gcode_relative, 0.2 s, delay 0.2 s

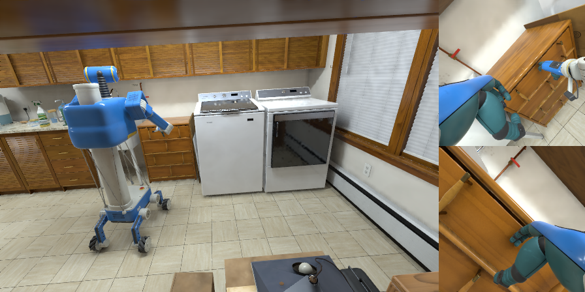R 733 -106 694, 49 7 -87, 86 12 50, 72, tips 15 3 124, 21 90 126, 4 91 126. L 561 61 906, 0 0 -100, -100 1 0, 20, tips 16 -22 106, 17 -72 108, 6 -43 74. Base. Camera -1270 -970 1281, 93 10 -35, 9 -99 -6

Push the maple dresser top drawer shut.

T1 G91 G1 X1.7 Y-0.2 Z0.3 A0.0 B0.0 C0.0 S74.0
T2 G91 G1 X0.0 Y0.0 Z0.0 A0.0 B0.0 C0.0 S19.9
